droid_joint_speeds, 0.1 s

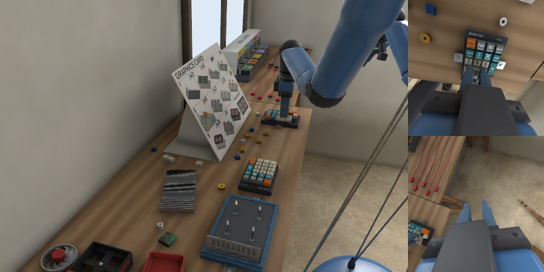R joints 29 -8 138 0 -95 0, 411 -398 191, 50 -27 -82, -48 -88 0, 28. L joints -35 24 76 0 -101 67, 489 -72 48, -1 0 -100, 53 -85 0, 17. Torso joints 702. Base. Camera -238 895 564, 69 -56 -47, -63 -78 0

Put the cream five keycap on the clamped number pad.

[0.00, 0.00, 0.00, 0.00, 0.00, 0.00, 0.71, 0.00, -0.06, 0.06, 0.01, 0.07, 0.00, 0.66, 0.000, 0.000, 0.000, 0.00]
